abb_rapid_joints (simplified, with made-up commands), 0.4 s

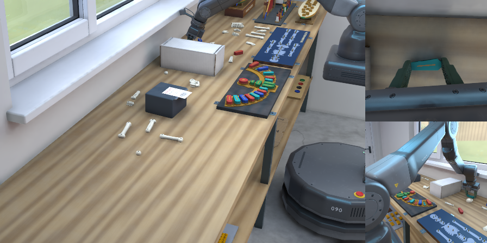R joints -14 68 53 -4 37 9, 805 108 20, 37 5 -93, 13 -99 0, 55. Torso joints 427. Base. Camera 28 2262 833, 30 -83 -47, -93 -36 3
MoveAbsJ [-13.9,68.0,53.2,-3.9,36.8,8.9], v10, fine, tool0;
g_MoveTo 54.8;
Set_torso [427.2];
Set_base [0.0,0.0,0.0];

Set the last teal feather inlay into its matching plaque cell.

MoveAbsJ [-14.5,60.6,59.3,-4.5,38.5,11.4], v150, fine, tool0;
g_MoveTo 46.8;
Set_base [0.0,0.1,0.0];
